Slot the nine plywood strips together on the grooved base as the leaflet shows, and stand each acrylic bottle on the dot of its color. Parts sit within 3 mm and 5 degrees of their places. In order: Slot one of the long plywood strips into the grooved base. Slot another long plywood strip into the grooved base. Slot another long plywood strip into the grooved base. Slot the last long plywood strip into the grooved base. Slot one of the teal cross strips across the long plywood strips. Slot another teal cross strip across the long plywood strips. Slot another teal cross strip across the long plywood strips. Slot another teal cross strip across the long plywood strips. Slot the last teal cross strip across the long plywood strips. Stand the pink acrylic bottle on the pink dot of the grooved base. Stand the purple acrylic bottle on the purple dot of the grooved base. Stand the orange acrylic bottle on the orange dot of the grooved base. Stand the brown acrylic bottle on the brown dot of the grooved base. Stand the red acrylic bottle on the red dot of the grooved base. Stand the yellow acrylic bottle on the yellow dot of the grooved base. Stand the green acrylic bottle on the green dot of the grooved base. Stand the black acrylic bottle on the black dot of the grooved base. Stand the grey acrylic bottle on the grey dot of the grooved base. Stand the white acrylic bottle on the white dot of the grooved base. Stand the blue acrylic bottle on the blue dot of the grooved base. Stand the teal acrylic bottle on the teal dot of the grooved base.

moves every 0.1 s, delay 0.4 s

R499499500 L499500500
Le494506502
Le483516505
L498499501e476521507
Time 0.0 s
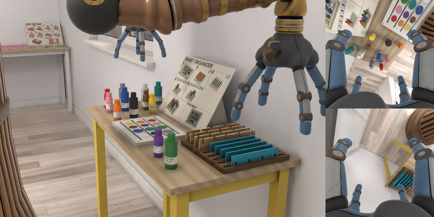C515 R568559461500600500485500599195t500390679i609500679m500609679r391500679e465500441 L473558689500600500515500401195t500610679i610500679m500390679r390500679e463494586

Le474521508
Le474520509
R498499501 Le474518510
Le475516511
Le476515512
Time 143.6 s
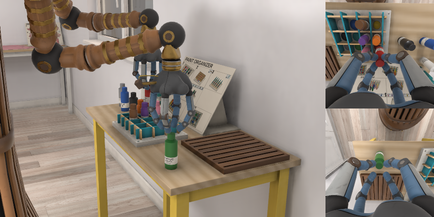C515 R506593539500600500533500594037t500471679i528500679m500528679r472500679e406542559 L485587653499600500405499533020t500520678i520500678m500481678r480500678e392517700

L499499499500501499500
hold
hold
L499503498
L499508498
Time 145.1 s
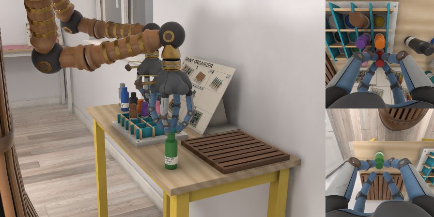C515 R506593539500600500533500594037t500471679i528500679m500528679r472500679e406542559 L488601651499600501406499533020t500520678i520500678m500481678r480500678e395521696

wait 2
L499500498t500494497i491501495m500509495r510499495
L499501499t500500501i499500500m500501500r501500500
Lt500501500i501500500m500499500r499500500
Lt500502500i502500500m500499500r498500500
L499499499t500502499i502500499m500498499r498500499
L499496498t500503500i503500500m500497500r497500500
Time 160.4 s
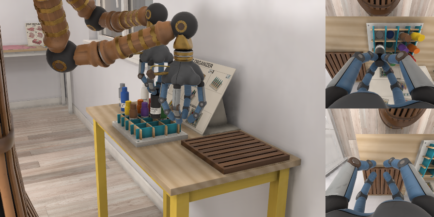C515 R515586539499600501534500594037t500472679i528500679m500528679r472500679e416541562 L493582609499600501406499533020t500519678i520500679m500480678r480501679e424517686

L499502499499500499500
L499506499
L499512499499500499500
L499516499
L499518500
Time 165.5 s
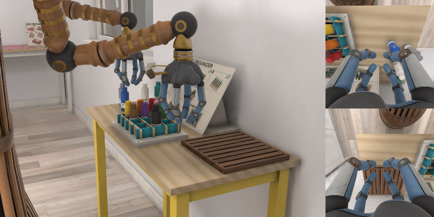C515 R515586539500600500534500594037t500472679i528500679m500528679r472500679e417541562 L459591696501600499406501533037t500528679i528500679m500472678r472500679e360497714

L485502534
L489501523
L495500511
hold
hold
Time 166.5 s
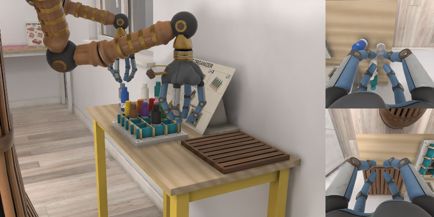C515 R515586539500600500534500594037t500472679i528500679m500528679r472500679e417541562 L448593727501600499406501533037t500528679i528500679m500472678r472500679e349491716

L499508498
hold
L499499499
hold
Lt500498500i497500500m500502500r502500500
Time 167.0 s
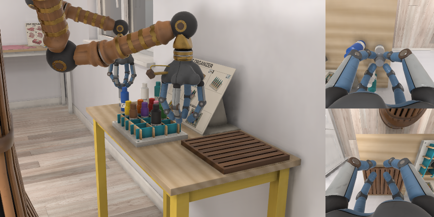C515 R515586539500600500534500594037t500472679i528500679m500528679r472500679e417541562 L447601728500600500406500533037t500528679i528500679m500472678r472500679e350494714

Lt500495500i495500500m500504500r504500500
Li495500499r504500500
Lt500495500i494500499m500504500r505500500
Lt500495500i495500500m500504500r505500500
Lt500495500i496500500m500504500r505500500
Lt500495500i496500500m500504500r502500500
Lt500498499i497500498m500503498r504500498
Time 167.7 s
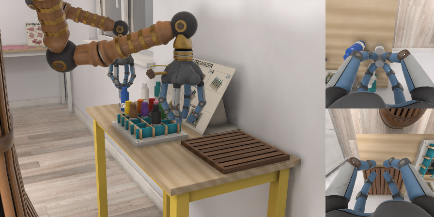C515 R515586539500600500534500594037t500472679i528500679m500528679r472500679e417541562 L447602728500600500406500533030t500524679i524500679m500475678r474500679e350495714

Lt500494496i490500494m500510494r511500494
Lt500490493i484500490m500517490r518500490
L500497498t500491495i487500493m500513493r514500493
L502489498t500492496m500512494
L506481497
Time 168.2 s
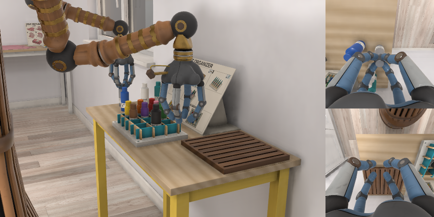C515 R515586539500600500534500594037t500472679i528500679m500528679r472500679e417541562 L447601728500600500406500533022t500520679i520500679m500477679r478500679e350494714

L518477492e516491508
L531476485i487499494m500513494r514500493e527492509
L537476478t500490494i486499492m500515492r516500491e533495508
L537478471t500489494i484499491m499517491r518500490e533499505
L533479464t500488493i483499490m499518490r519500489e530500503
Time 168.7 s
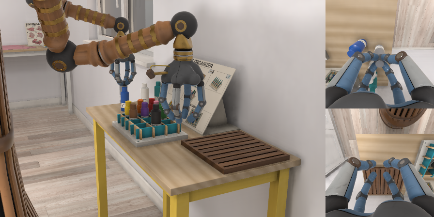C515 R515586539500600500534500594037t500472679i528500679m500528679r472500679e417541562 L449597727500600501406500533021t500519678i519501678m500478678r479500679e350493715

L527479459t500489494r519500490e527499502
L521480455i483499491e524500501
L517481453e523502500
L516482452e524503499
L515482451e526503498
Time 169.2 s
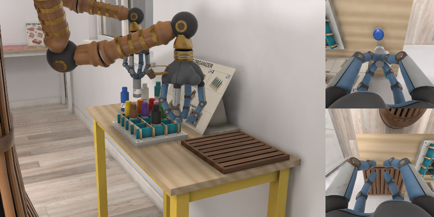C515 R515586539500600500534500594037t500472679i528500679m500528679r472500679e417541562 L468585712500600501406499533020t500518678i519500678m500479678r479500678e365490718

L514483451e528504497
L514484450e529505496
L514484450e532505494
L515485450e535505492
L516485451e537504491
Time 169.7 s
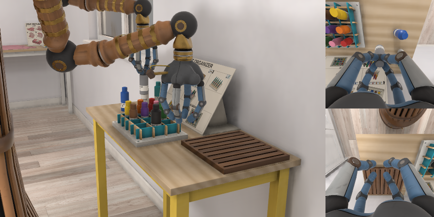C515 R515586539500600500534500594037t500472679i528500679m500528679r472500679e417541562 L478575687500600501406500533020t500518678i519500678m500479678r479500678e378491718

L516485451e538505489
L516486451e540505486
L518486451e542503484
L519486451e543502482
L519487451e543502480
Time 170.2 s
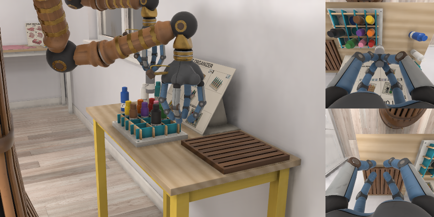C515 R515586539500600500534500594037t500472679i528500679m500528679r472500679e417541562 L486567660500600501406499533020t500518678i519500678m500479678r479500678e396493715

L520492451e543503477
L520499453e540505474
L518513459e532510474
L514528467e522514476
L509539477e510518480
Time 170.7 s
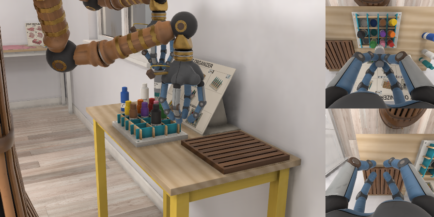C515 R515586539500600500534500594037t500472679i528500679m500528679r472500679e417541562 L496561634500600501406499533020t500518678i519500678m500479678r479500678e419495705

L505543486e502519484
L501537494e497516490
L499526499e496511495
L499513500
hold
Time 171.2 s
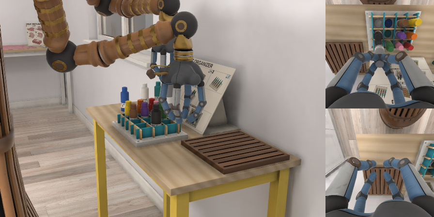C515 R515586539500600500534500594037t500472679i528500679m500528679r472500679e416541562 L505574616499600501406499533020t500518678i519500678m500479678r479500678e434501692

hold
hold
L498503499
L497509499
L498514499r519499489
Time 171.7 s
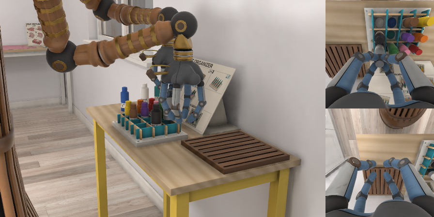C515 R515586539500600500534500594037t500472679i528500679m500528679r472500679e416541562 L505584615500600501406499533020t500518678i519500678m500479678r479500678e433506689

L499517499
L499518499
L499516499
L499513499
L499509499
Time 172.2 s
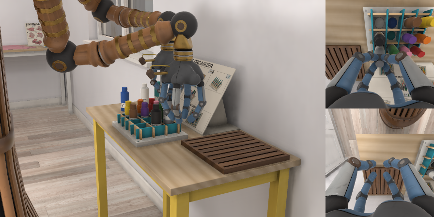C515 R515586539500600500534500594037t500472679i528500679m500528679r472500679e417541562 L504589615500600501406499533020t500518678i519500678m500479678r479500678e432508688

L499505498
L500502499
hold
hold
hold
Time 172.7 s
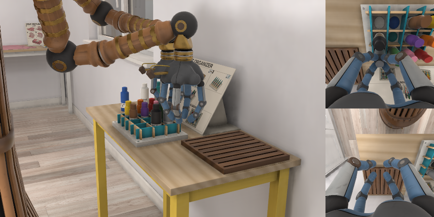C515 R515586539500600500534500594037t500472679i528500679m500528679r472500679e417541562 L504597615500600500406499533020t500518678i519500678m500479678r479500678e430511686

L499500499t500494497i492499496m499509496r510499495e502497500
L499501499t500500501i499500500m500501500r501500500e502497500
Lt500501500i501500500m500499500r499500500
Lt500502500i502500500m500498500r499500500
L499500499t500502499i502500499m500498499r498500499
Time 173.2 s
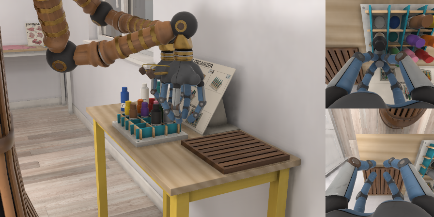C515 R515586539500600500534500594037t500472679i528500679m500528679r472500679e417541562 L504597615500600501406500533020t500518678i519500678m500479678r479500678e430512686

L499496499t500503500i503500500m500497500r497500500
L499486499t500506500i507500500m500494500r494500500
L499477501t500506501
L496474511m500498500r497500500
L493478523
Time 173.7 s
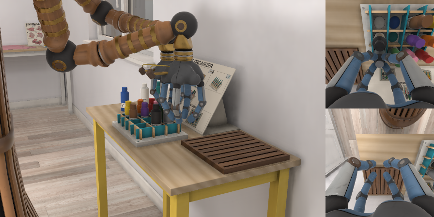C515 R515586539500600500534500594037t500472679i528500679m500528679r472500679e416541562 L504597615500600501406500533026t500521678i521500678m500476678r477500678e431511686

L490485537t500501500i501500501m500501501e480487525
L487492547e473488527
L486497551e468490526
L486501551e468491523
L486503551e469491520
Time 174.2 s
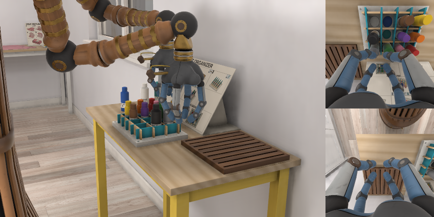C515 R515586539500600500534500594037t500472679i528500679m500528679r472500679e416541562 L503587620500600501406500533036t500527679i528500678m500471678r472500679e428507692

L486504551e469491518
L486504551e470491516
L486504551e472491514
L486503551500500500500e473491513
L486504551e475491511
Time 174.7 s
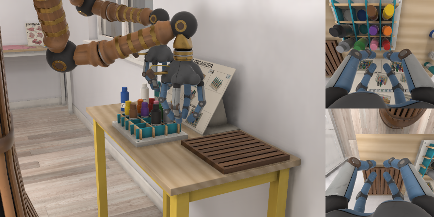C515 R515586540500600500534500594037t500472679i528500679m500528679r472500679e417541562 L495586651500600500406500534036t500528679i528500679m500472679r472500679e410501706

L486504551e477491509
L487503551e479491508
L486503550e481492507
L486503550e483493506
L486503551e485494504
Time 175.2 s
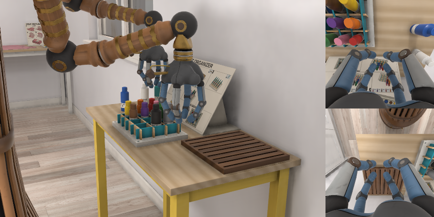C515 R515586539500600500534500594037t500472679i528500679m500528679r472500679e417541562 L489589677500600500406500534036t500528679i528500679m500472679r472500679e393496714

L486504551e487493504
L486504550
L487503547
L490501538
L493501525
